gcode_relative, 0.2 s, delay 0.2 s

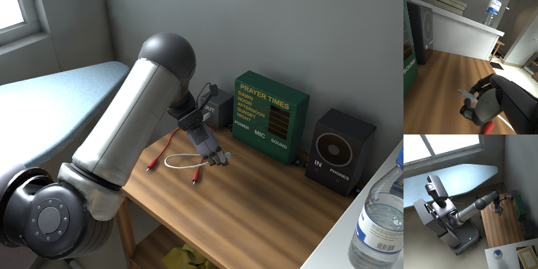R 473 -271 821, 28 -40 -87, -82 -58 0, 2, tips 15 29 90, 15 49 91, 5 37 53, -8 36 48. Base. Camera -206 -471 1473, 73 28 -63, 34 -94 -1

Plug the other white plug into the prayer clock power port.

G91 G1 X35.7 Y-2.7 Z-8.4 A-1.3 B-1.6 C6.9 S0.0
M100 (thumb) 0.5 1.4 -1.3
M100 (index) 0.0 -2.1 -1.8
M100 (ring) 0.0 1.4 -1.4
